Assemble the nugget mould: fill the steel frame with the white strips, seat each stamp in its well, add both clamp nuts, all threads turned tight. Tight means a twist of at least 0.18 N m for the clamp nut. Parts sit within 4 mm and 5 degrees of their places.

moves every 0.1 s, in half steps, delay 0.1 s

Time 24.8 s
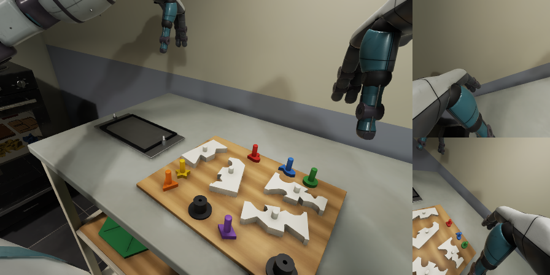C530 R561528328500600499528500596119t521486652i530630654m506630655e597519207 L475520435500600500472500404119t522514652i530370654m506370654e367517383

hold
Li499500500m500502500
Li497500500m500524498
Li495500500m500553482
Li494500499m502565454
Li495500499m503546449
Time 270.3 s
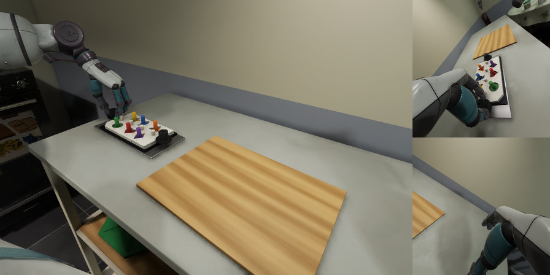C530 R598528272500600500559500580119t521486652i530630654m506630655e584566186 L422573422502600500403501524018t525462653i533420655m508426653e311519362

L500508498500520504500
Lt493476491i498518494m501505498
hold
Lt500475491i498516495m500508496
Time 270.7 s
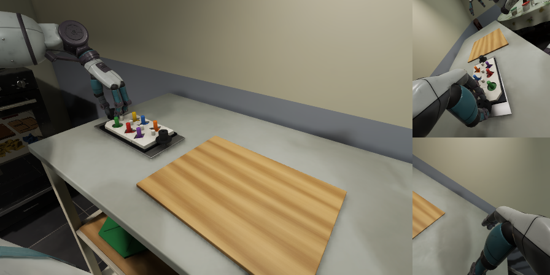C530 R598528272500600500559500580119t521486652i530630654m506630655e584566186 L422573422501600500405501531018t525462653i534420655m509426653e313519363

L498506498i498515495
L498504498t499483494i499511496m500504498
L498500498t497496498i500502498m501496500
L500496498t496506500i500497499m501491501
L500492498t496508501i500497500m501490502
L500488498t497508501i500497500m500492502
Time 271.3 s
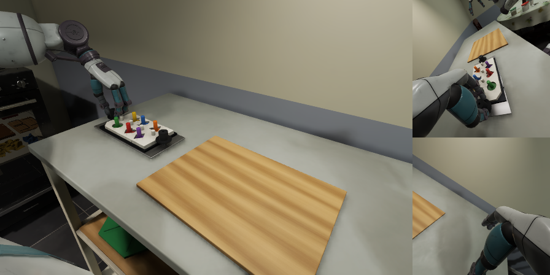C530 R598528272500600500559500581119t521486652i530630654m506630655e584566186 L422573422500600500405500532025t522464652i534418654m509419653e313518364

L500490500t499503501m500497501
L500490500m500501500
L500492500500504500500m500501500
L500494500500526500500
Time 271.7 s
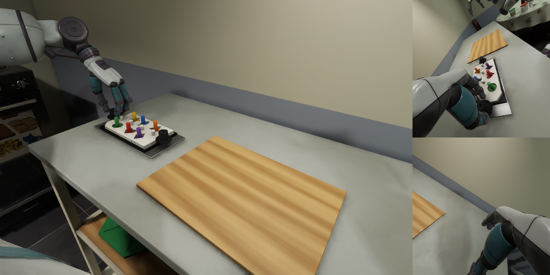C530 R598528272500600500559500580119t521486652i530630654m506630655e584566186 L422571421500600500406500533033t521469654i534415654m509415655e313518364

L500498502500550500500e547504531
L502500502498564500500
L502500502498564502500
L502500500500542502500e542500522
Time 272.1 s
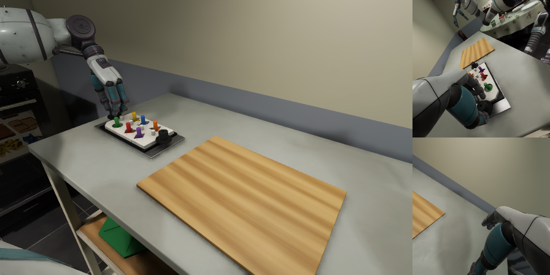C530 R598528272500600500559500580119t521486652i530630654m506630655e584566186 L422570422501600500422501563033t521469654i534415654m509415655e323520370

L500500500500518502500
hold
hold
L502502500t500497500m500502500
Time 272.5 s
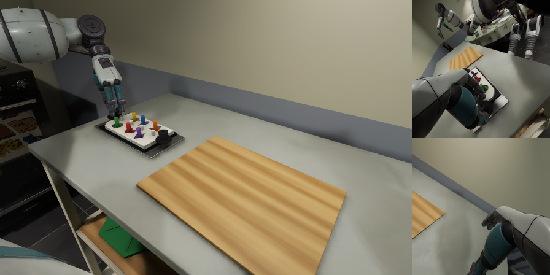C530 R598528272500600500559500580119t521486652i530630654m506630655e584566186 L422570421500600500431500573033t521469654i534415654m509415655e325519371

L502504500t500493500i500504501m500506500
L500504500
L498504500t500494500i500505500m500506500
L498504500t500499499i500506499m500506499
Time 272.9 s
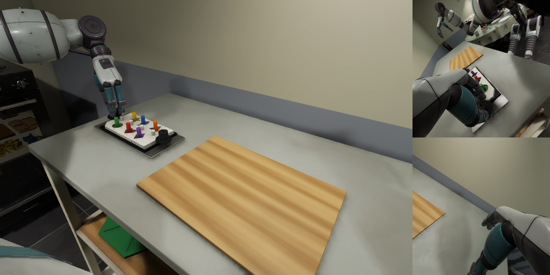C530 R598528272500600500559500580119t521486652i530630654m506630655e584566186 L422571422500600500431500573023t521463654i534419655m509421655e325519371

L500506498i500507499m500501499
L500506498
L498506500t501492499i499501500m500503499
L498506500t502480495i498505498m499509497
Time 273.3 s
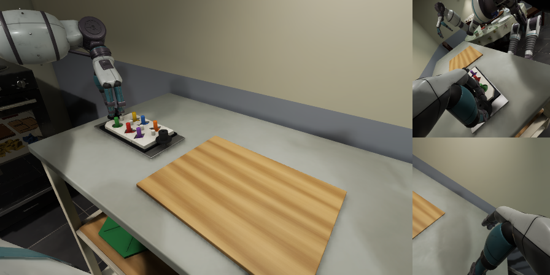C530 R598528272500600500559500580119t521486652i530630654m506630655e584566186 L422572421500600500431500573020t521464653i534424655m509422654e325520371

L498506500500494500500t503473492i498509497m499513496
L500506500500468500500t504472490i498511496m499514494e471496485
L500506500500438500500t505470489i498512496m499515494
L498506498500420500500t506468488i498512495m499516493e428492457
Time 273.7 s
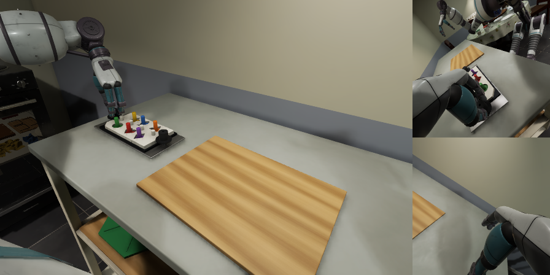C530 R598528272500600500559500581119t521486652i530630654m506630655e584566186 L422572421499600500422500562016t518461653i534425654m509423654e320519368

L500506500502416498500t509469488
L502506502502416498500t513469488i498510496m499519492e431484451
L502506502502416498500
L500506502502418498500
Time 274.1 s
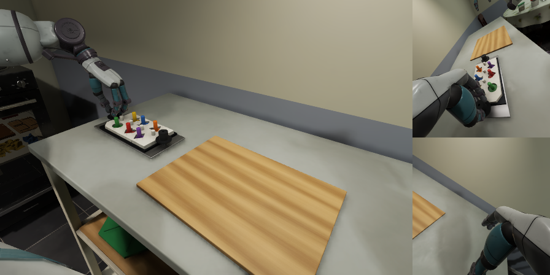C530 R598528272500600500559500580119t521486652i530630654m506630655e584566186 L422572421499600500400499510016t515460652i534426653m509421655e307516359

L500506502502422498500e461472464
L500506498500426498500t507470489i497513496m500516493
L502506498500430498500
L502506496502432498500t502471489i497515495
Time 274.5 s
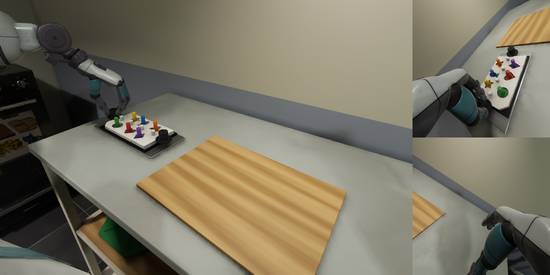C530 R598528272500600500559500580119t521486652i530630654m506630655e584566186 L422572421499600499410499457015t524459652i535423654m508424654e301511353

L502506496502432500500e494500495
L502506496502436500500e501524506
L502506498500458500500
L502506498500482500500
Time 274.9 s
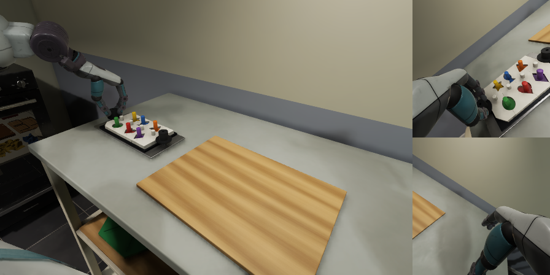C530 R598528272500600500559500580119t521486652i530630654m506630655e584566186 L422572421500600500438500422015t524459652i535424654m509424654e301513353

hold
hold
Lt501478492i497511496m499512495
Lt500492498i499504499m500504499
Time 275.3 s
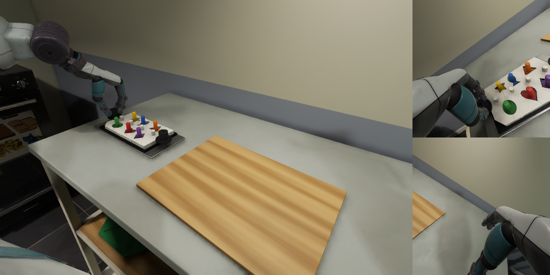C530 R598528272500600500559500581119t521486652i530630654m506630655e584566186 L422572421500600500441500419015t524459652i535424654m509424654e301513353

Lt500501500i500499500m500499500
hold
Li500499500m500499500
Lt501500500i500499500m500499500
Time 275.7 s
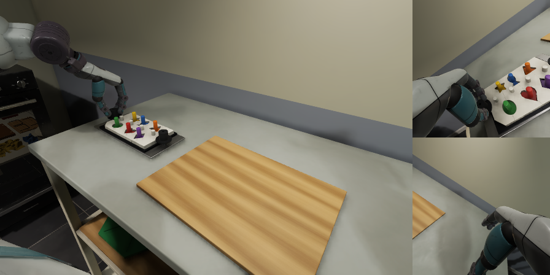C530 R598528272500600500559500580119t521486652i530630654m506630655e584566186 L422573421500600500441500419019t523462653i535422654m508422654e301513354

Lt500502500i500497500m500497500
L500502500t500507500i500493500m501493500
Lt499512500i499490500m501488499
Lt499512500i499489500m500488499
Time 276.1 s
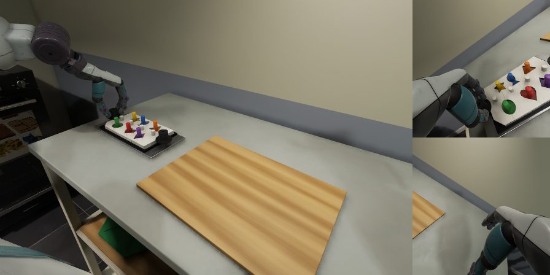C530 R598528272500600500559500580119t521486652i530630654m506630655e584566186 L422573421500600500441500419029t523466653i535417654m509417655e301513354

Lt499510500i499491500m500491500
hold
Lt499503500
hold
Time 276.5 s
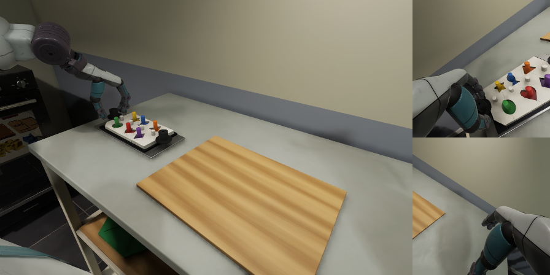C530 R598528272500600500559500580119t521486652i530630654m506630655e584566186 L422573421500600500441500419051t522478653i534406654m509406654e301513354

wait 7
L502498502
L505496507
L509494511
L515492516
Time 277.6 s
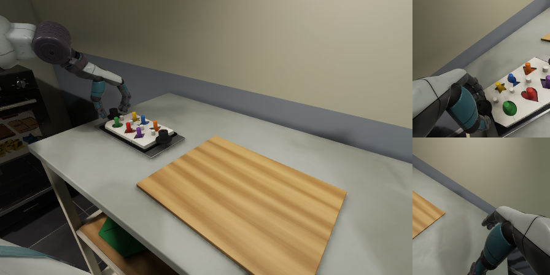C530 R598528272500600500559500580119t521486652i530630654m506630655e584566186 L423572422500600500441500419052t521478653i534406654m509406654e302512354

L527494513
L539498512
L541500516
L536500526t500497500
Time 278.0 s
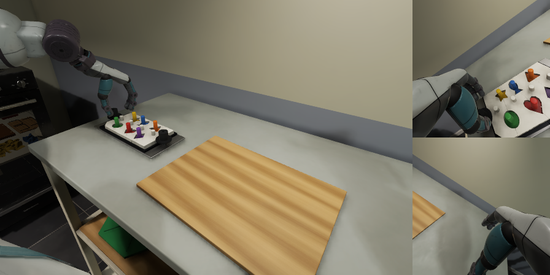C530 R598528272500600500559500580119t521486652i530630654m506630655e584566186 L429572425500600500441499419057t522483653i534406654m509406654e308512359

L521500534t499494500
L506500541t498492500
L486500539t496492500
L471500529t493495499
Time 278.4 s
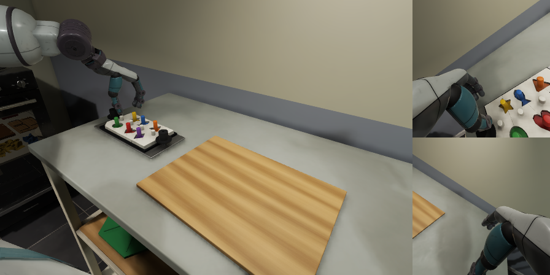C530 R599528272500600500559500580119t521486652i530630654m506630655e584566186 L432571431500600500441500419049t527475653i534406654m509406654e312512362

L461502512t492499499e478500484
L458502494t493504500
L464502476t495508501
L478502464t499511501
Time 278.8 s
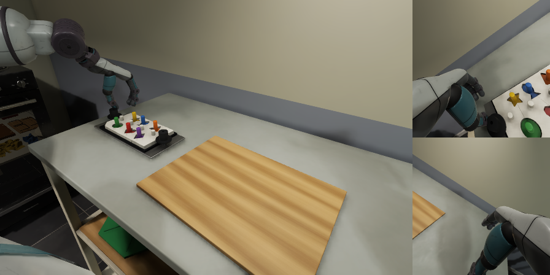C530 R598528272500600500559500581119t521486652i530630654m506630655e584566186 L425571432500600500441500419043t516470652i534406654m509406654e307512358

L494500461t502511501
L512498463t504509501
L527498475t506506501
L535500488t506502501
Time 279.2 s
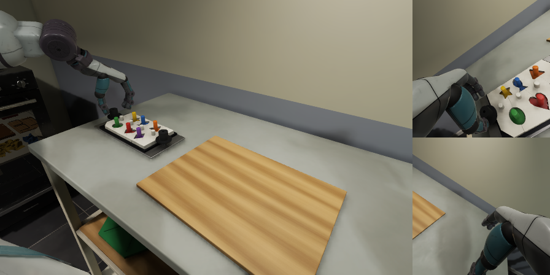C530 R598528272500600500559500581119t521486652i530630654m506630655e584566186 L426571425500600500441500419057t518484653i534406654m509406654e305513357

L536500506t505498500e532488521
L532500521t504496500
L519500534t502494500
L504500539t499492500
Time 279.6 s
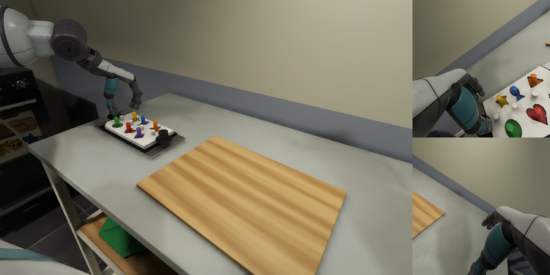C530 R598528272500600500559500580119t521486652i530630654m506630655e584566186 L432571428500600500441500419058t526484654i534406654m509406654e311511361

L486500537t497492500
L473500527t493493499
L461502512t491498499
L456502496t491503500
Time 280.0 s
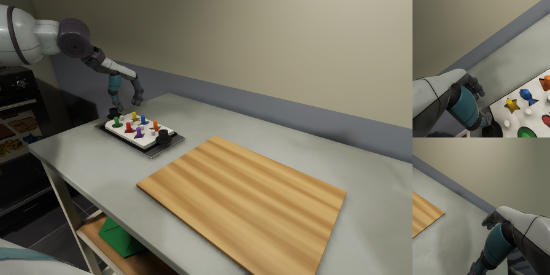C530 R598528272500600500559500580119t521486652i530630654m506630655e584566186 L429571433500600500441500419043t525469652i534406654m509406654e310512361

L462504478t493508501e466500474
L476504463t496511501
L494502459t500513501
L512500461t503510501
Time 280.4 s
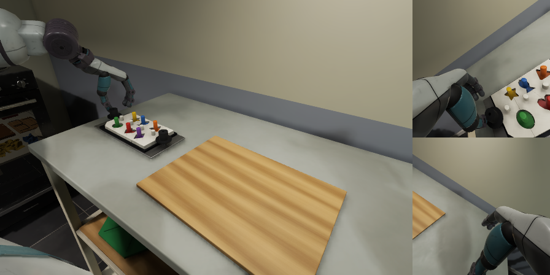C530 R598528272500600500559500581119t521486652i530630654m506630655e584566186 L423571428500600500441500419051t515477653i534406654m509406654e304512357

L527500473t506506501
L533500487t507502501
L535500508t505499500
L532500523t503496500
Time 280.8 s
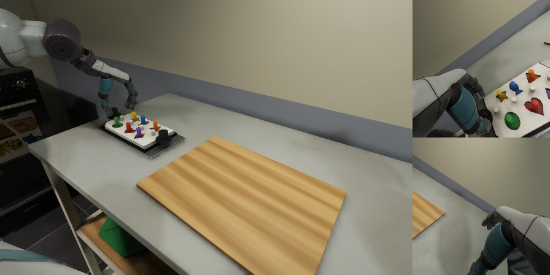C530 R598528272500600500559500580119t521486652i530630654m506630655e584566186 L430571425500600500441500419059t522485654i534406654m509406654e308512359

L519502534t501494500e524492517
L504500539t499491500
L486500537t497491499
L471500527t493493499
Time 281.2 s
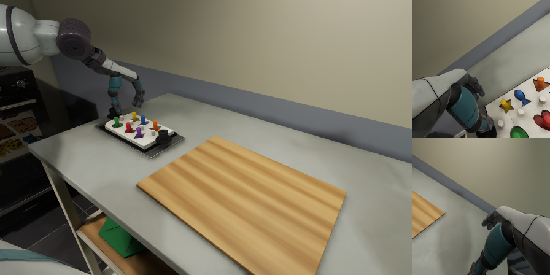C530 R599528272500600500559500580119t521486652i530630654m506630655e584566186 L432571431500600500441500419051t529478654i534406654m509406654e312511362

L461502512t491498499
L456502496t491503500
L462504478t493508500
L474504463t496511501
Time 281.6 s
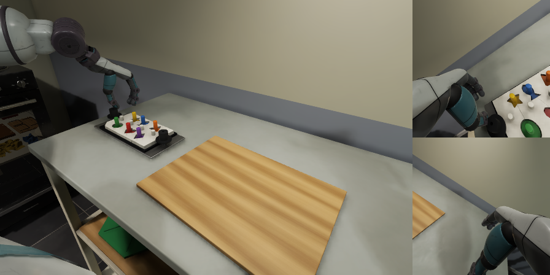C530 R598528272500600500559500581119t521486652i530630654m506630655e584566186 L425571432500600500441500419042t517468651i534406654m509406654e307513358

L489502453t500513502e474500479
L499500450t503510502e478494482
L502500464t506506501
Lt504500500
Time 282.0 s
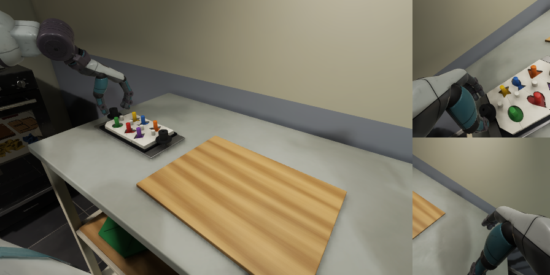C530 R598528272500600500559500581119t521486652i530630654m506630655e584566186 L424571423500600501441500419055t519482653i534406654m509406654e303512355

Lt503497500
hold
L504500500
L522500504t500499500
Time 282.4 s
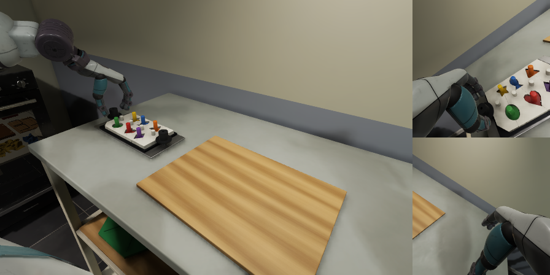C530 R598528272500600500559500581119t521486652i530630654m506630655e584566186 L424571423500600500441500419053t521479653i534406654m509406654e303512355

L539500510t500499500
L542502520
L533500528
L518500536t500493499
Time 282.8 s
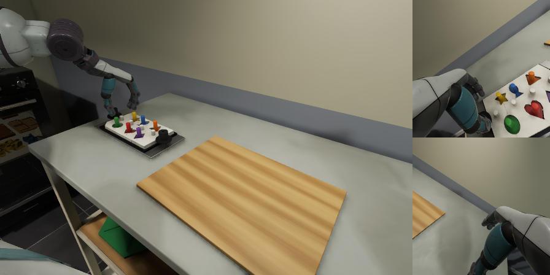C530 R598528272500600500559500580119t521486652i530630654m506630655e584566186 L431571426500600499441499419058t524484654i534406654m509406654e309512360

L506500541t498492499e519494512
L486500539t495492499
L471500527t493495499
L461502512t492499499
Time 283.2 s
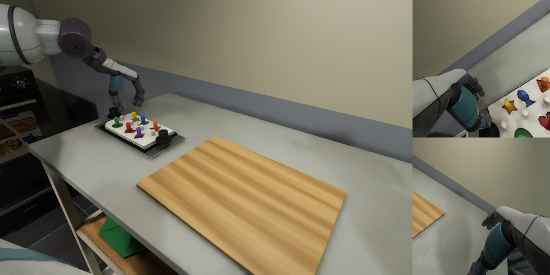C530 R599528272500600500559500580119t521486652i530630654m506630655e584566186 L431571433500600500441499419045t525472652i534406654m509406654e311511362

L458502494t493504500
L464502478t495508501
L475502465t498511502
L494502461t502511502
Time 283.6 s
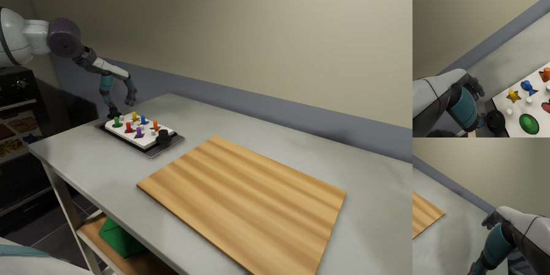C530 R598528272500600500559500581119t521486652i530630654m506630655e584566186 L424571430500600500441500419047t515473652i534406654m509406654e305513357

L510500461t504509501e493494493
L525500472t506506501e508492505
L535500488t507502501e519492514
L538502506t505499500e528494521
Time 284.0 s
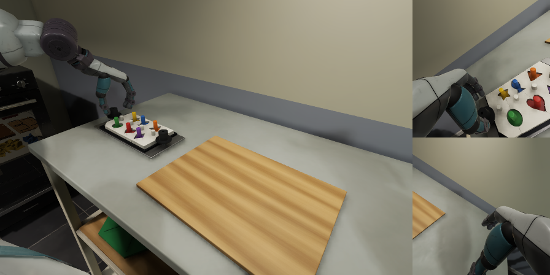C530 R598528272500600500559500580119t521486652i530630654m506630655e584566186 L428571424500600500441500419059t519485654i534406654m509406654e306512358

L532500521t504496500e530492521
L517500534t502494500
L504500541t499491499
L488500541t497491499
